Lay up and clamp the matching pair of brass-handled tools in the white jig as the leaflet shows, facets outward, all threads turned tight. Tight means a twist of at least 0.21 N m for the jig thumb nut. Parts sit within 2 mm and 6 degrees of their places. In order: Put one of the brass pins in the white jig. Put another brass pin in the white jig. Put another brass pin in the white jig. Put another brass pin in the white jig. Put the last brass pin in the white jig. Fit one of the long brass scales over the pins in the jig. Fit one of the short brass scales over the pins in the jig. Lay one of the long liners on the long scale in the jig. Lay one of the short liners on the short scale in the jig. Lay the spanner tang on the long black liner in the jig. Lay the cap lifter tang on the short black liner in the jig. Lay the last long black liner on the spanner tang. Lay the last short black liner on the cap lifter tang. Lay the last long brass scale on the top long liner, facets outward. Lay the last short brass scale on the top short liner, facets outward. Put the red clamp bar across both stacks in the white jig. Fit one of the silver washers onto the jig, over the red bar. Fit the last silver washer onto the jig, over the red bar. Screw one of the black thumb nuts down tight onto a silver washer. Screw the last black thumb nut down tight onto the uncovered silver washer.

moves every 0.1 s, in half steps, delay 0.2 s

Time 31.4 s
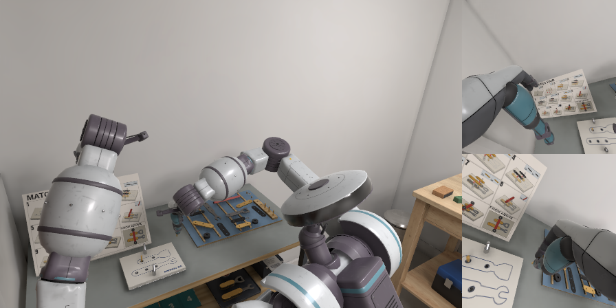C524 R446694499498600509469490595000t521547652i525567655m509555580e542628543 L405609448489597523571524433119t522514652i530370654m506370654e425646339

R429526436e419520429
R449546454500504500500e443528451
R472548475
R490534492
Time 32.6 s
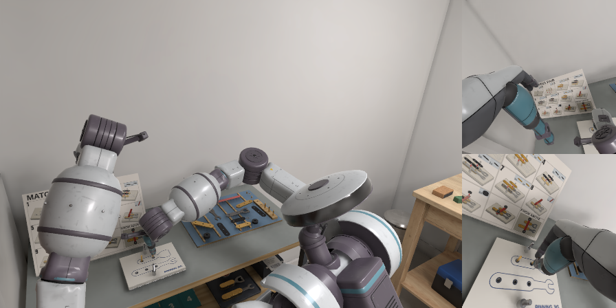C524 R430704485498599510476490597000t521547652i525567655m509555580e523634527 L405609448489597523571524433119t522514652i530370654m506370654e425646339

hold
hold
R502502499
hold
R500504500
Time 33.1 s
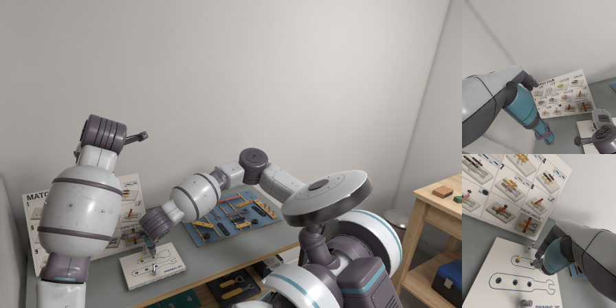C524 R430705485498599510476490597000t521547652i525567655m509555580e523635528 L405609448489597523571524433119t522514652i530370654m506370654e425646339

R500504500
R500506500
R500506500
R500506500
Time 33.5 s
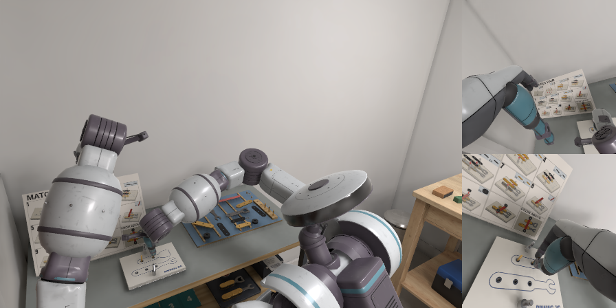C524 R430706485498599510476490597000t521547652i525567655m509555580e523635528 L405609448489597523571524433119t522514652i530370654m506370654e425646339

R500508500
R500508500
R500510500
R500508500
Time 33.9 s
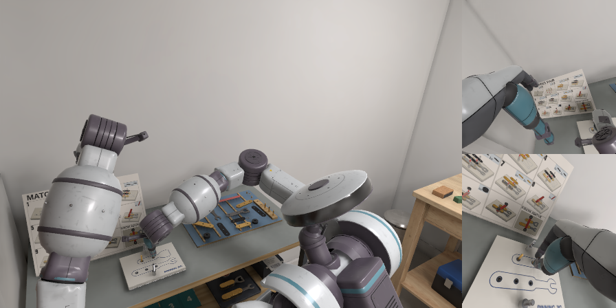C524 R430707485498599510476490597000t521547652i525567655m509555580e523636528 L405609448489597523571524433119t522514652i530370654m506370654e425646339

R500506500
hold
Rt503512497m500501499
R500502500
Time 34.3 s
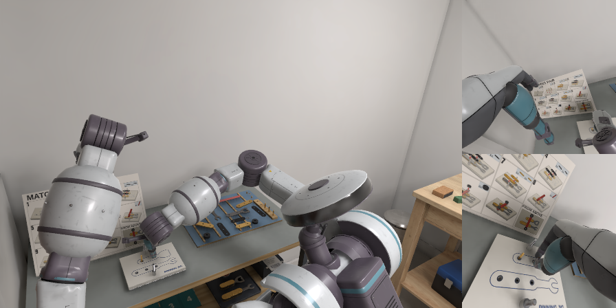C524 R430709485498599510476490597000t521547652i525567655m509555580e522637528 L405609448489597523571524433119t522514652i530370654m506370654e425646339

hold
Rt502509497i501491497
Rt501503499i501497499
Rt500499500i500500499
Ri500501500
Rt500499500
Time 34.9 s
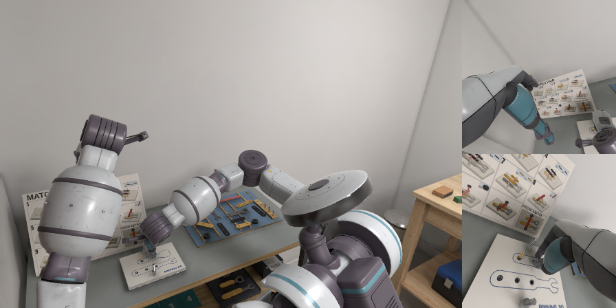C524 R430708485498599510476490597000t521546653i525568655m509556579e522637528 L405609448489597523571524433119t522514652i530370654m506370654e425646339

Rt500499500i500501500
Rt500497500i499502500
Rt500494500i499507500m500500502
Ri499506500m500496506
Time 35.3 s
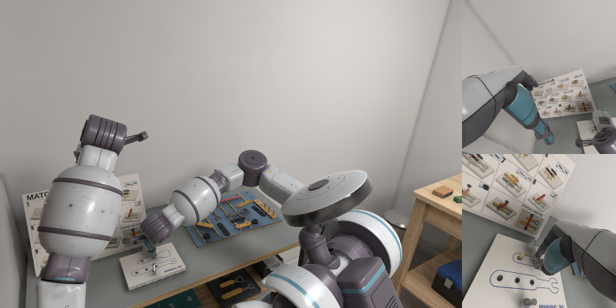C524 R430709485498599510476490597000t521544653i525570655m509556579e522637528 L405609448489597523571524433119t522514652i530370654m506370654e425646339

Rt500498500m500496507
R500496500m500501506
R500480500m500501505
R504458502m500500504e510474501
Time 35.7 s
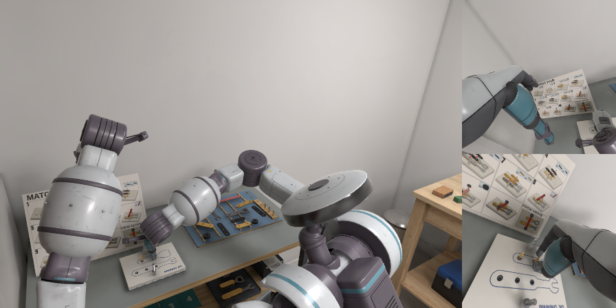C524 R430709485498599510476490597004t521540653i524576655m509552585e522637528 L405609448489597523571524433119t522514652i530370654m506370654e425646339

R518438513500496500500m500499504e527458513
R534430528500492500500m500500503e547456532
R556444547498490501500e569464556
R577468560498488501500m500501502e587476573
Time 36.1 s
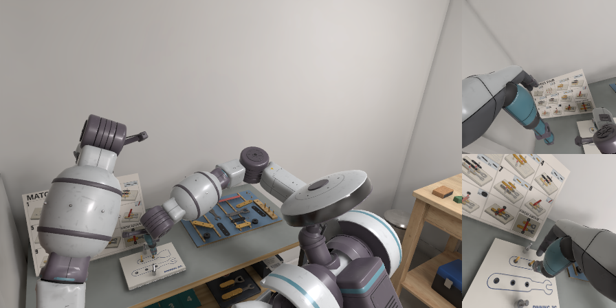C524 R432699486498599510474490596005t521540653i524576655m509553591e528630531 L405609448489597523571524433119t522514652i530370654m506370654e425647339

R586488568500486500500e594490577
R586498568499484498500e602498577
R584500568499484498500e605500571
R586500568499484498500e610502565
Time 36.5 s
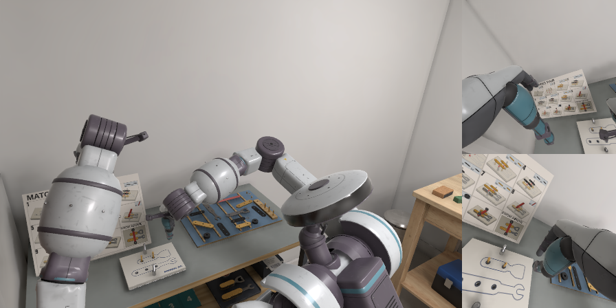C524 R448693499496599510465490593005t521540653i524576655m509554593e548627547 L405609448489597523571524433119t522514652i530370654m506370654e425646339

R586500568502486499500e616506563
R586500568500486500500e618512555
R585500567499486498500e624510549
R586500568499484498500e628516541
